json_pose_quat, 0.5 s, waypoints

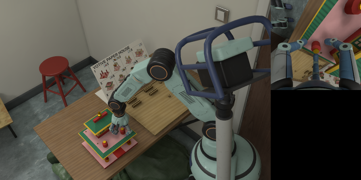R 464 -13 144, 4 -3 -100, 92 -38 5, 55, tips 0 -35 146, 31 18 147, -31 18 147. Base. Camera -25 841 1376, 29 -66 -69, -94 -32 -10
{"arm": {"position": [0.464, -0.013, 0.144], "rotation": [0.025, 0.831, 0.555, 0.007], "gripper": 0.055, "thumb": [0.000, -0.035, 0.146], "index": [0.031, 0.018, 0.147], "middle": [-0.031, 0.018, 0.147]}, "base": [0.000, 0.000, 0.000]}

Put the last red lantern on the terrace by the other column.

{"arm": {"position": [0.461, 0.002, 0.193], "gripper": 0.056, "thumb": [0.000, -0.036, 0.146], "index": [0.031, 0.018, 0.146], "middle": [-0.032, 0.018, 0.147]}}
